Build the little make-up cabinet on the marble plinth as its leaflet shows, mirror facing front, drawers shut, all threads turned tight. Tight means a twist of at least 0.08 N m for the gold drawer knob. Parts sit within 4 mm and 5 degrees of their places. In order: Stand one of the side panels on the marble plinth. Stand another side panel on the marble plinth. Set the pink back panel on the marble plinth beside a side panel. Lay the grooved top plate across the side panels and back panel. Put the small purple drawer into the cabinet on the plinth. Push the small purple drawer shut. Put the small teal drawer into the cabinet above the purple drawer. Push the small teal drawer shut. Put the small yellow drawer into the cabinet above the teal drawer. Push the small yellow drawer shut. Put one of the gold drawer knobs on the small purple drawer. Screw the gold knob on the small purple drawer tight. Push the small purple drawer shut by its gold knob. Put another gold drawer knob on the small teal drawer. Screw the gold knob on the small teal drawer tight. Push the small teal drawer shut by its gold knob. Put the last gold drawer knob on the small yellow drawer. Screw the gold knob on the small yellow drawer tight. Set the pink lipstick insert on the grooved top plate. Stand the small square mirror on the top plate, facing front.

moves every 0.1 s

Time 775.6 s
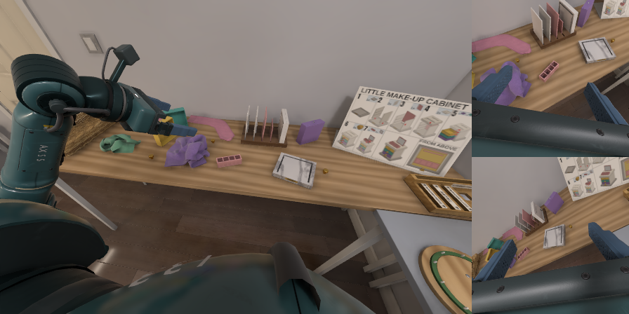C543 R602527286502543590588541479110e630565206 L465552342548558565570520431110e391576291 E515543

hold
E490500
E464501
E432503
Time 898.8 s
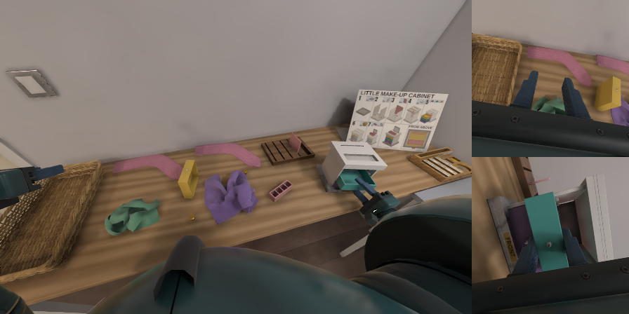C544 R616629345474503596500400503036e585610235 L386574315486556582599500517038e413609238 E485544

R500500499501500500500
hold
hold
R500499500500500500510
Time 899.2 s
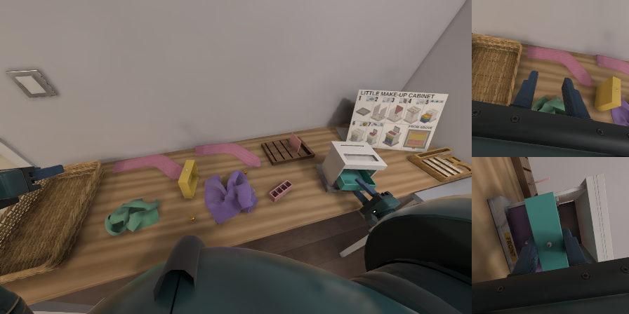C544 R616629345474502596500400502036e585610235 L386574315486556582599500517038e413609238 E485544

R500499500500500500508
R500500500
hold
R500501499
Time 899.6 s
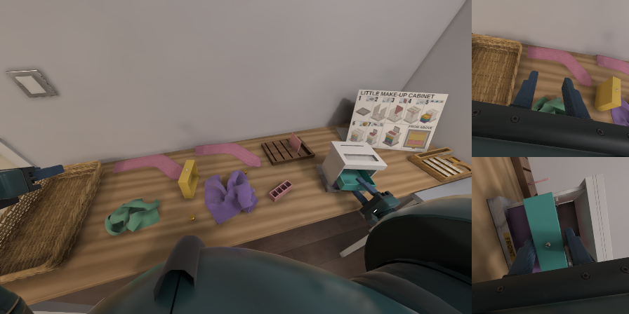C544 R616629345473502596500400502044e585610235 L386574315486556582599500517038e413609238 E485544

R500500495
R500500489
R499500484
R499500481
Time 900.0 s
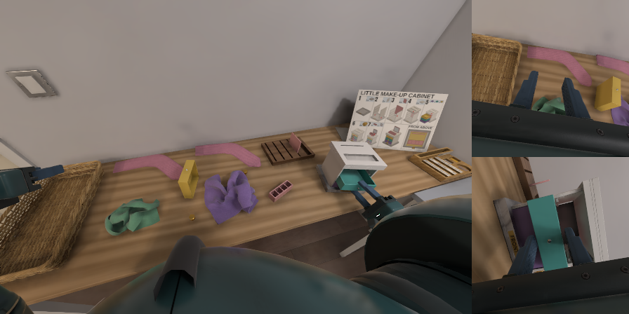C544 R616629340474502596500400502044e584610232 L386574315486556582599500517038e413609238 E485544

R499500482
R500499487500500500485
R503500494
R505500499500500500471
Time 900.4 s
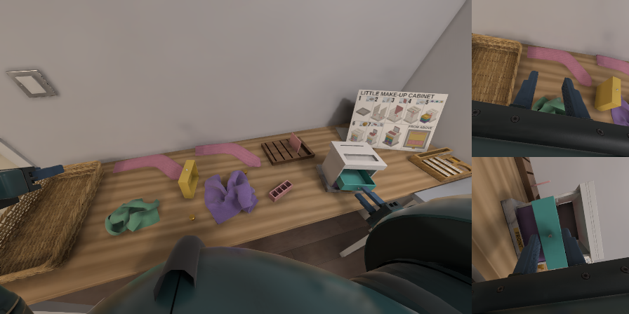C544 R616629335474503596500400503029e582610228 L386574315486556582599500517038e413609238 E485544

R507500501
R507500500500500500475
R507500500
R506500502
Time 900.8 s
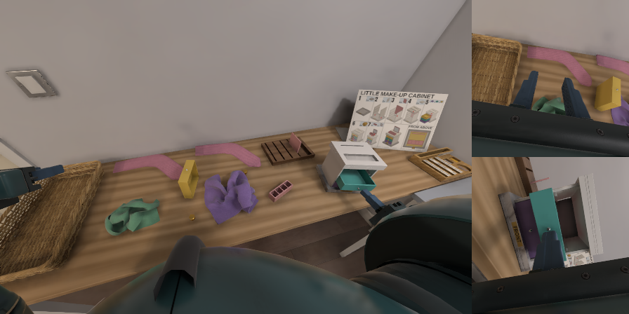C544 R619629335474502596500400503000e584609229 L386574315486556582599500517038e413609238 E485544

R504501508
R502501515
R501500520
R501500522
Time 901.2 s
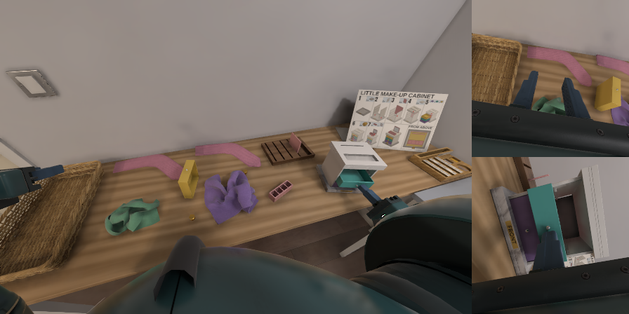C544 R620629342474502596500400503000e586610234 L386574315486556582599500517038e413609238 E485544

R501500519
R500500515
R500500510
R501500507
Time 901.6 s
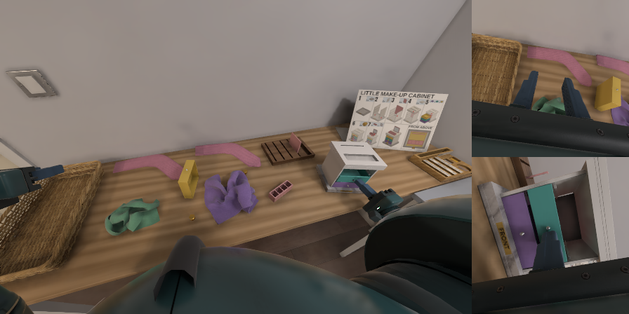C544 R620629347474503596500400503000e587610239 L386574315486556582599500517038e413609238 E485544

hold
hold
hold
R499500491
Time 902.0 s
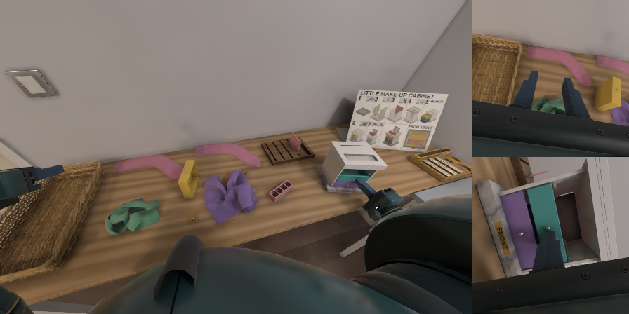C544 R620629348474503596500400503000e588610240 L386574315486556582599500517038e413609238 E485544

R498500481501499500510e497499483
R491498470503497497506e493498475
R481495467505494492505
R463490479511488483500
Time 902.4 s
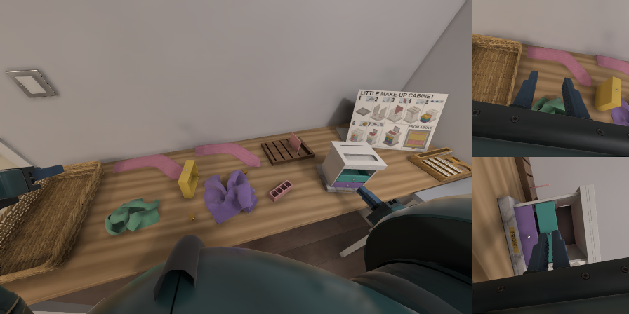C544 R615628336468500595492400497008e585609231 L386574315486556582599500517038e413609238 E485544

R447485494516482475508
R439484502519478470500
R437484503520477470507
R436485503520477470500e501502507
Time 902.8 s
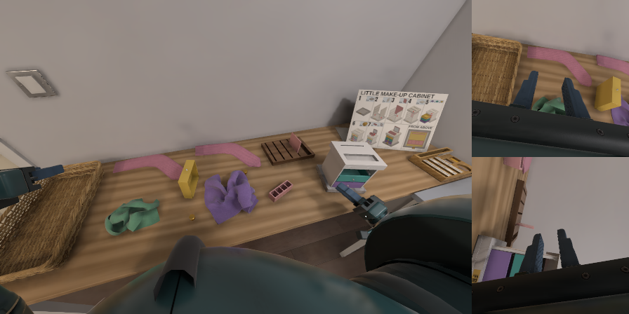C544 R589621336439494579459417462023e581611232 L386574315486556582598500517038e413609238 E485544

R437486502519478470506
R438488502519478470500
R439489502520478470507
R440492501519478471500
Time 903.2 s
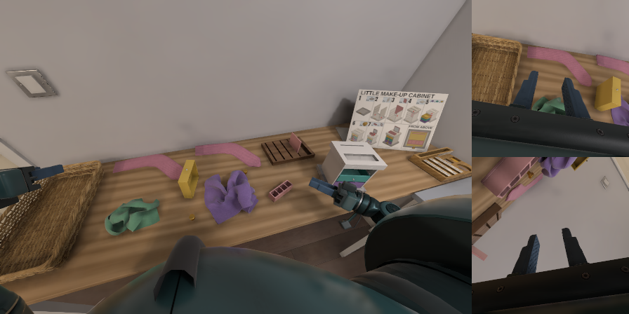C544 R563615336417507555449455427036e582612236 L386574315486556582599500517038e413609238 E485544

R445494501518479473503
R453496501516482476500
R462497501513486480505
R462498501513486480500
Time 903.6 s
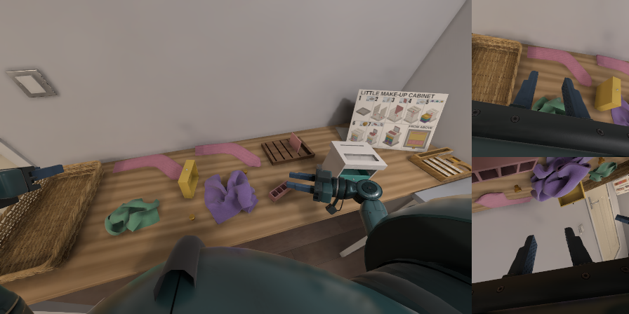C544 R544614336410526536460489409044e585611242 L386574315486556582598500517038e413609238 E485544

R457498502514484478507
R451498502516481474500
R448498502518480472504
R451498502518481474500
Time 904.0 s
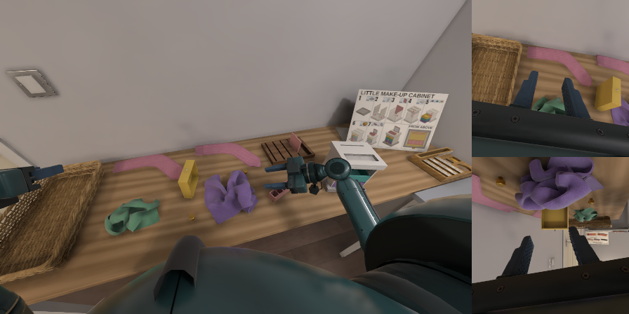C544 R523613337417552521490524403055e589610255 L386574315486556582598500517038e413609238 E485544

R457498503516483477500e496494544
R463498503513485479500e491495542
R466499503512486481505e488494540
R461500503514484478500e480492546
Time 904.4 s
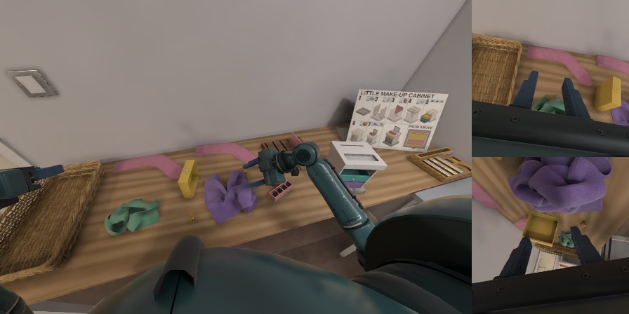C544 R508613339432572516522541411060e586607273 L386574315486556582598500517038e413609238 E485544

R454500505517481475503e470488552
R449500506519479472500e459484555
R449501506519479471500e452481551
R449502506519479471500e447478545
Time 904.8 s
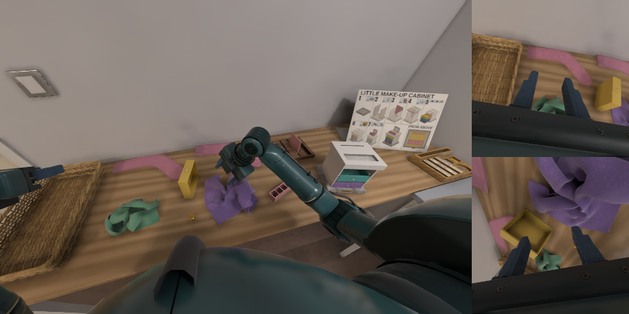C544 R487613341461589523565544438063e570601296 L386574315486556582598500517038e413609238 E485544

R448502507519478471500e443474539
R448502508519478471500e440471531
R448501508520478472500
R451500507519479473500
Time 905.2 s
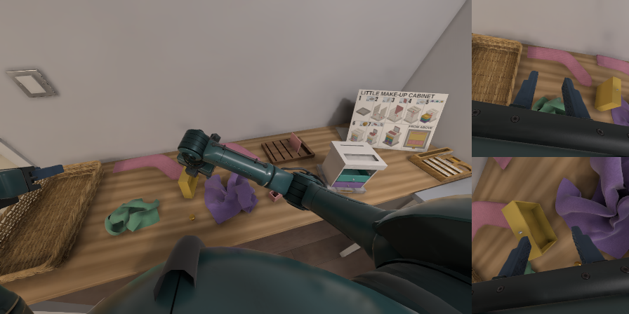C544 R465613345490590541594522474063e545589310 L386574315485556582598500517038e413609238 E485544

R455500507516481476500
R465500505512486482500
R476501503508491488500
R488501501504495494500
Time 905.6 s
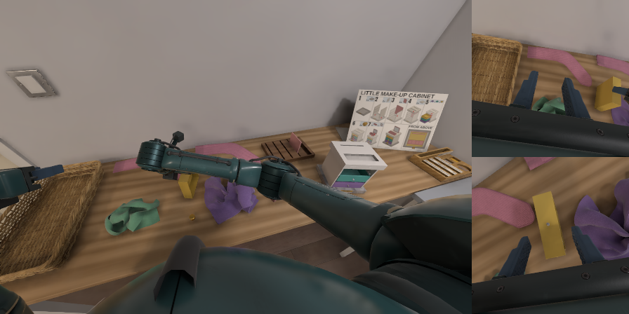C544 R452612348503583556600500494063e526578311 L386574315486556582598500517038e413609238 E485544

hold
hold
hold
hold
R499501499
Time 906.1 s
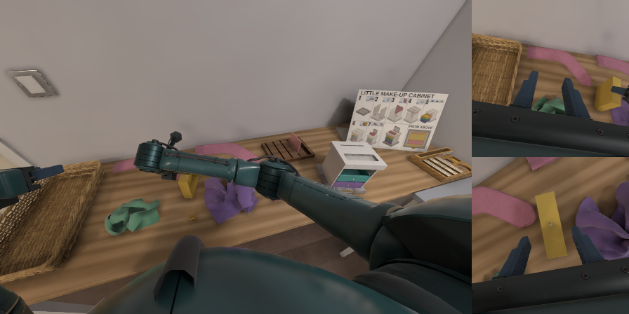C544 R452612347503583556600500495063e525578311 L386574315486556582599500517038e413609238 E485544

hold
hold
R500501500
hold
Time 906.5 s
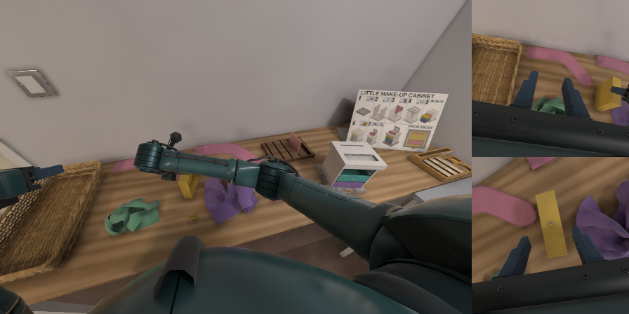C544 R451613347503583556600500495063e524578311 L386574315486556582599500517038e413609238 E485544

hold
R501507504500499500500
R502516508
R503522512
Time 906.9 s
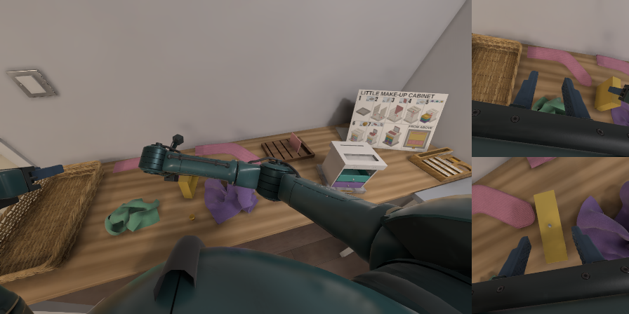C544 R452617350503583556600500496063e525579310 L386574315486556582599500517038e413609238 E485544

R502523513
R501520512
R501516510
R500509506
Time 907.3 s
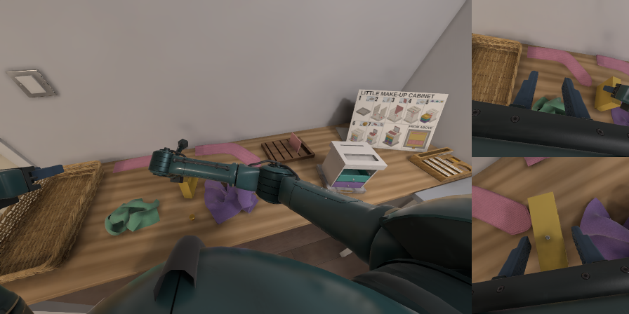C544 R452625354503583556600500496063e525580309 L386574315486556582599500517038e413609238 E485544

R500503502
hold
R500500500500500500460
R500500500500500500460
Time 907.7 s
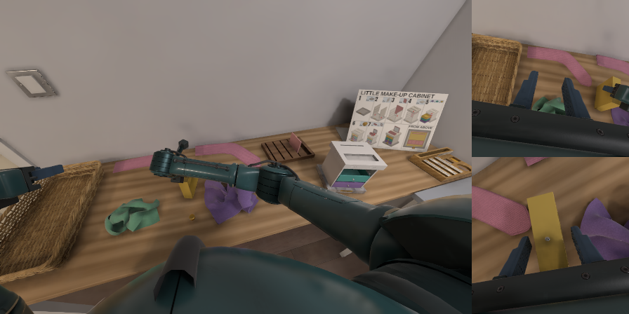C544 R452625355503583556600500496057e525580309 L386574315486556582599500517038e413609238 E485544

R500500500500500500460
R500499500500500500460
R500500500500500500460
R500500500500500500464
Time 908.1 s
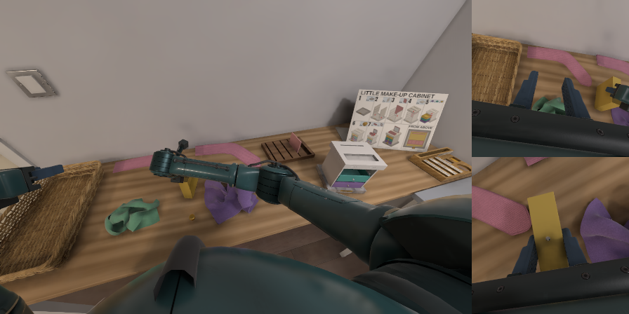C544 R452625355503583556600500496036e525580309 L386574315486556582599500517038e413609238 E485544

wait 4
R500499501
hold
hold
hold
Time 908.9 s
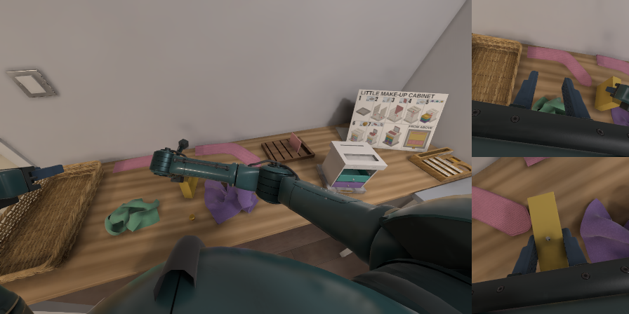C544 R452625355503583556600500496036e525580309 L386574315486556582599500517038e413609238 E485544

R500490500
R502479498500500501500
R509470490497503503500
R517466479494506506500
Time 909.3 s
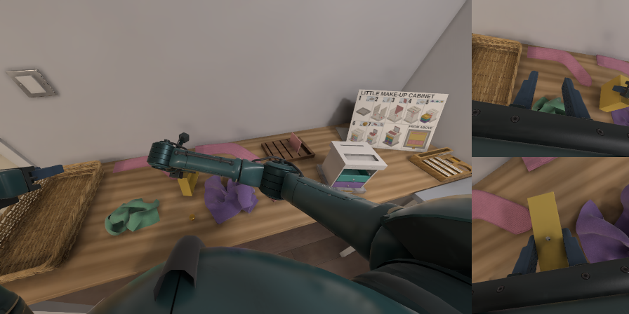C544 R455616352501585553600503493036e527579311 L386574315486556582599500517038e413609238 E485544

R525466470491509510500
R532470463489512512500
R538474462486515514500
R542478464484517516500e540510502
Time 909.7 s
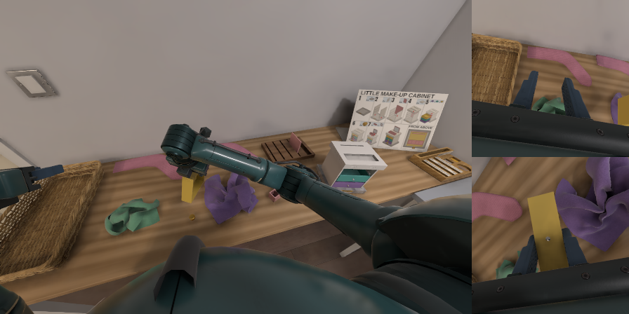C544 R468603337492592538594519474036e540584312 L386574315486556582599500517038e413609238 E485544

R545484469482519518500e552503505
R546489473481520519500e558502502
R539494479482518517500e551508493
R533497485484515515500
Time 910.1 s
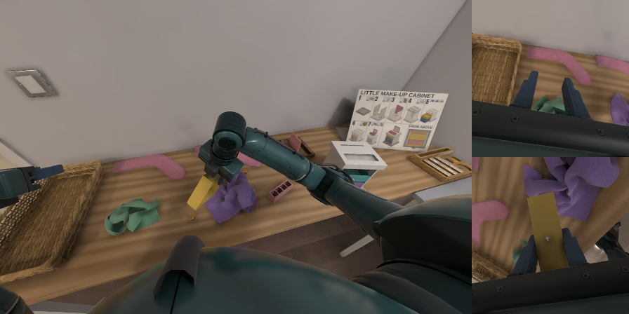C544 R486599327475595519576532444036e562586312 L386574315486556582599500517038e413609238 E485544

R535499487484516516500
R542499486482519519500
R548498485479522522500
R551497485478523523500e563516439
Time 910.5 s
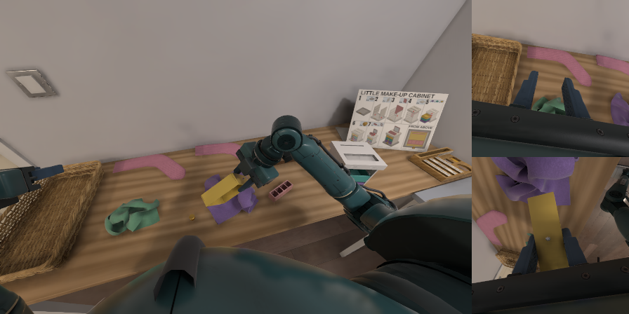C544 R504599321450587504546530417036e584594297 L386574315486556582599500517038e413609238 E485544

R549497485478523523500e556511432
R546497487479521522500e546506429
R546496488480521521500e533504426
R547495489480521522500e517506424
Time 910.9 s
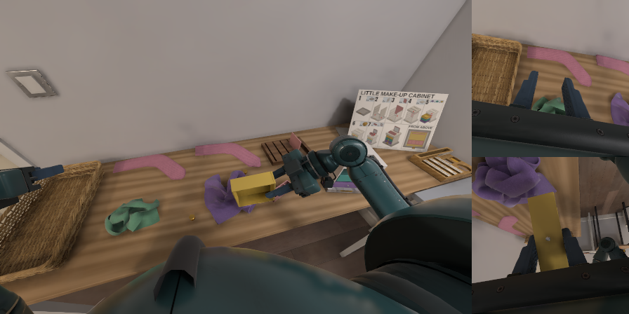C544 R525597315425567501509511401036e604598267 L386574315486556582599500517038e413609238 E485544

R549497489479522523500e502508423
R552499491477523524500e490508428
R555501494477524525500e483506437
R556504496477524525500e480505448
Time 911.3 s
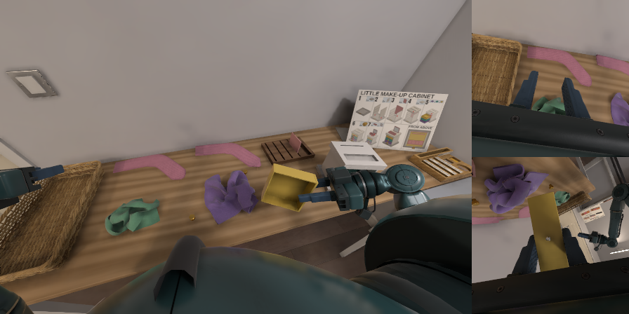C544 R547597312409538513477475406036e602601237 L386574315486556582599500517038e413609238 E485544

R556509499477524525500
R556513503477524525500
R557516505476525526500
R557518506477525526500
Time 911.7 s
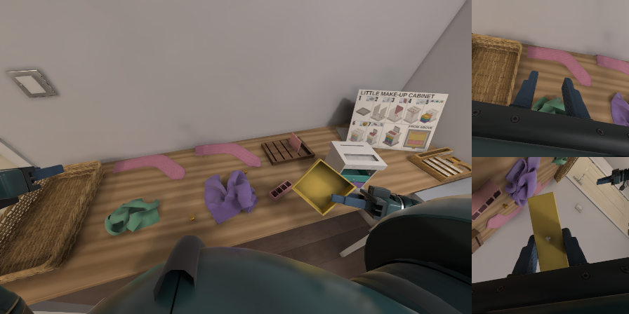C544 R571602312408513538463436433036e595601223 L386574315486556582599500517038e413609238 E485544

R558519506477524526500
R559521506477525526500
R559521506477525526500
R559522506477524526500e500497495
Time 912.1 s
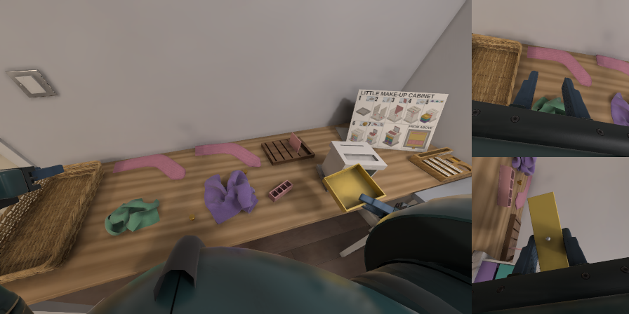C544 R596610315425500567475407472036e592601219 L386574315486556582599500517038e413609238 E485544

R556522508479523525500e504497498
R551521511481521522500
R538516514485516516500
R519509518492508509500
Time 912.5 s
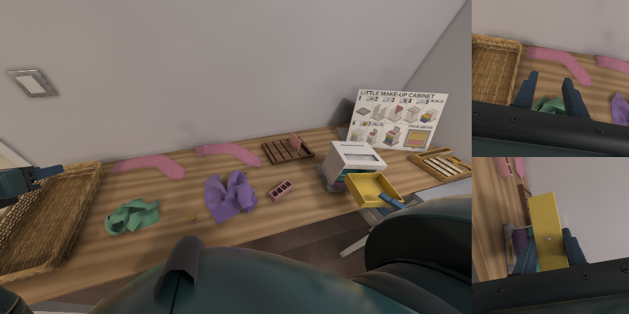C544 R615617320446501584498400500036e595600220 L386574315486556582599500517038e413609238 E485544

R506505515497503504500
R501502508
hold
hold
hold
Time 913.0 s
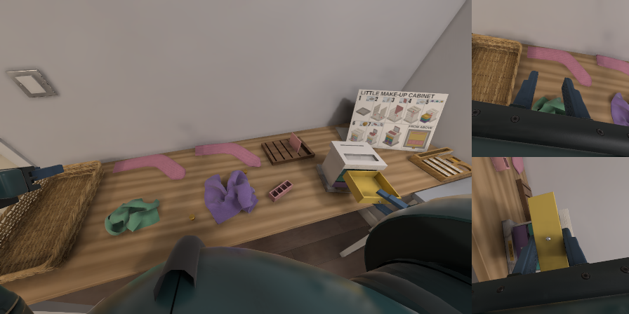C544 R615618323447502585500400502036e596600222 L386574315486556582599500517038e413609238 E485544

hold
R500500500
R502500501500498500500
R503501501500496500500
R503501503500496500500
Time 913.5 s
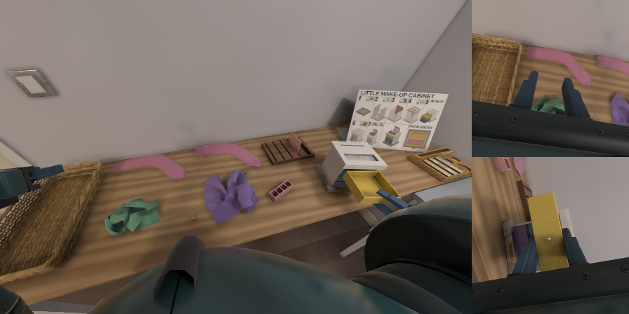C544 R616618323444502583500400502036e598600224 L386574315486556582599500517038e413609238 E485544

R501500504
R500499506
R500499506
R501499506
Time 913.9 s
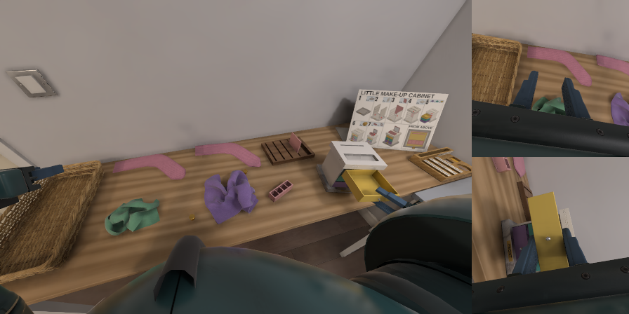C544 R616618325443502582500400502036e599600226 L386574315486556582599500517038e413609238 E485544

R501500505
R502500504
R504500502
R502500501500502501500
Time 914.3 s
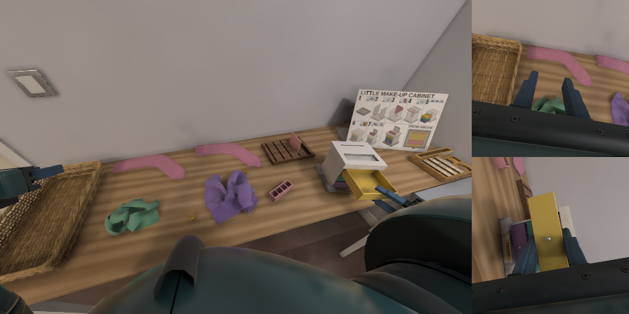C544 R617618327443502582500400502036e600600228 L386574315486556582599500517038e413609238 E485544

R498499502501504501500
R496499502501505500500
R497500503
R498500505500502500500
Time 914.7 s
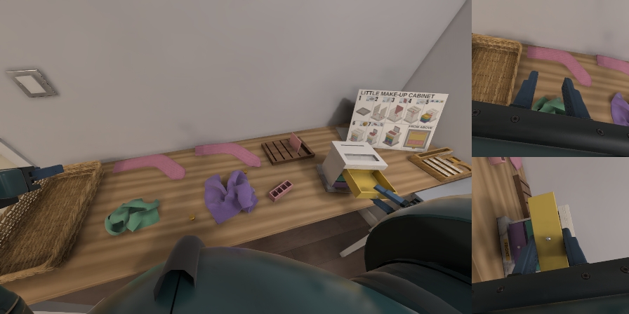C544 R616618328447501585500400501036e597601227 L386574315486556582599500517038e413609238 E485544

R499500506
R499500504500500500500
hold
hold
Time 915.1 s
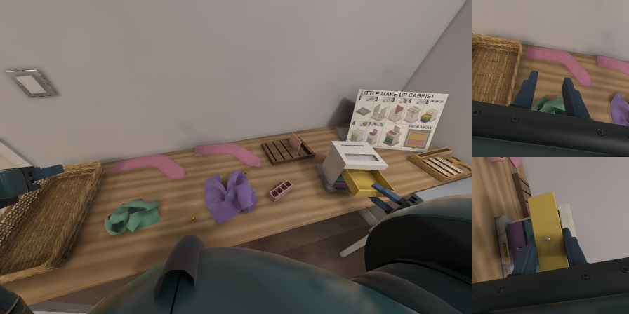C544 R616618330448501585500400502036e597602228 L386574315486556582599500517038e413609238 E485544

hold
R500500505
R500501510
R500501515
R501500518
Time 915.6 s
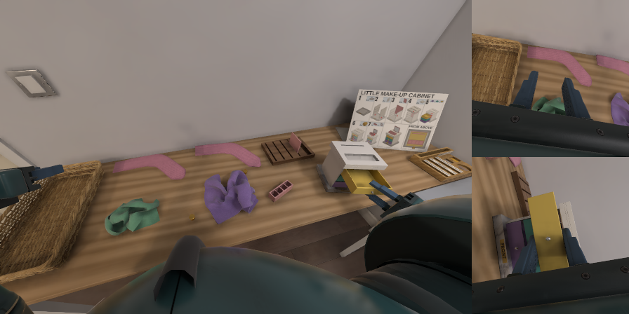C544 R616619333448501585500400502036e598602231 L386574315486556582599500517038e413609238 E485544

R501500520
R501500520
R501500518
R501500514
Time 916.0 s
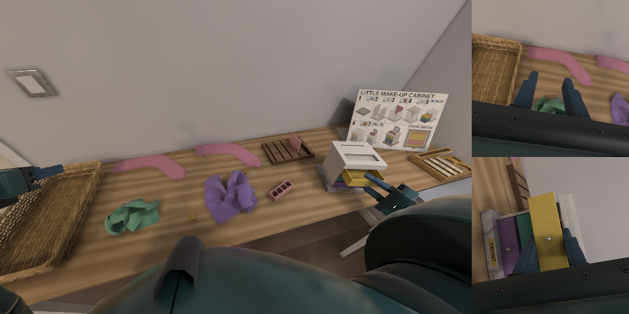C544 R616619342448501585500400502036e600603238 L386574315486556582599500517038e413609238 E485544

R500500508
hold
R500500500
hold
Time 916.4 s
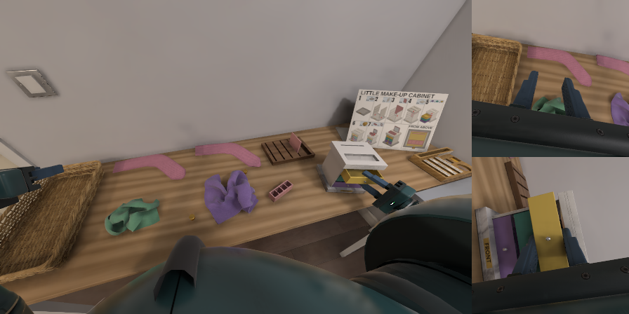C544 R616619344448502585500400502036e600603240 L386574315486556582599500517038e413609238 E485544

R500500500500500500510
R500500500500500500508
hold
hold
R500500499
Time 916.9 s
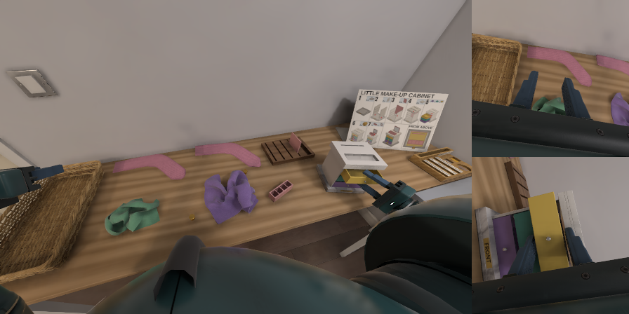C544 R616619344448502585500400502044e600603240 L386574315486556582599500517038e413609238 E485544

R500500495
R499500489e500498489
R499500484e499497485
R499500481
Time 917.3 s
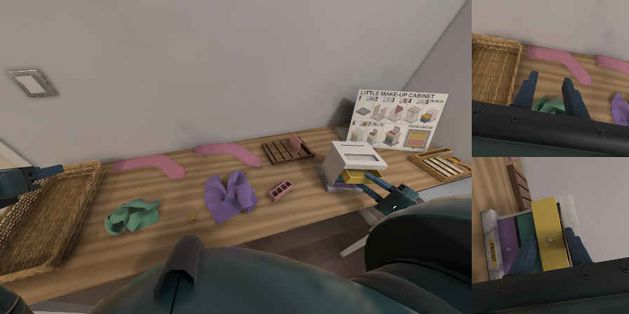C544 R616619340448502585500400502044e600602236 L386574315486556582599500517038e413609238 E485544

R499500483
R500500487500500500485
R503500493
R505500498500500500476
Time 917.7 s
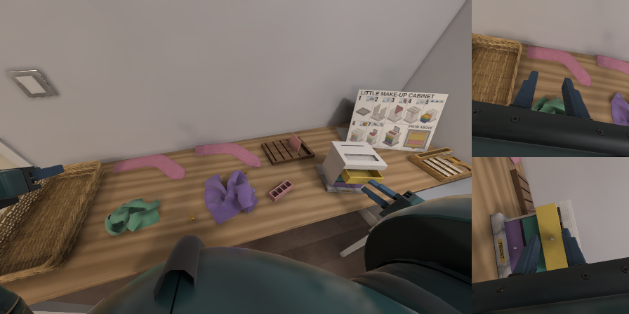C544 R616619334448502585500400502029e599602231 L386574315486556582599500517038e413609238 E485544

R507500501
R507500501500500500480
R507500500
R506500501
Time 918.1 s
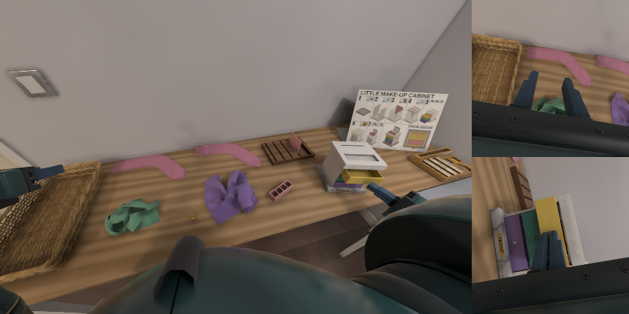C544 R619619334448502585500400502000e600601233 L386574315486556582599500517038e413609238 E485544

R504500508
R502500515
R501500520
R501500521
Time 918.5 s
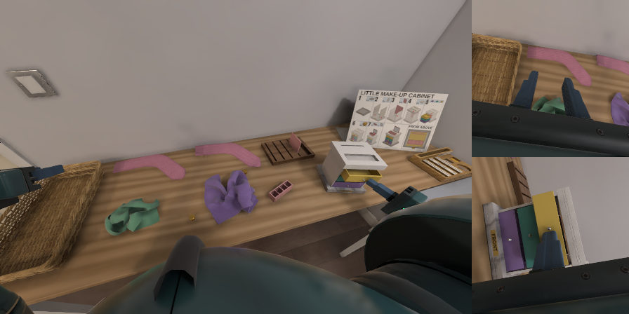C544 R620619340448502585500400502000e601601238 L386574315486556582599500517038e413609238 E485544

R501500519
R501500516
R500501511
R500500507
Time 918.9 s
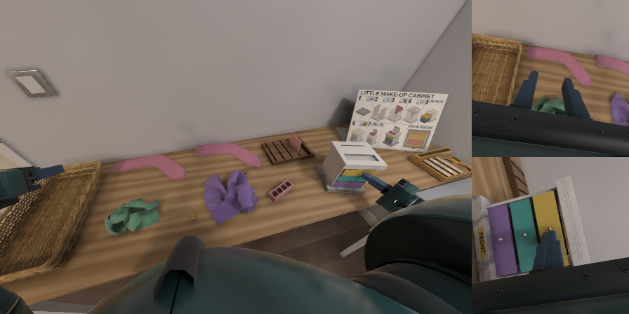C544 R621619346448502585500400502000e603601244 L386574315486556582599500517038e413609238 E485544

R500500503
hold
hold
R500500491
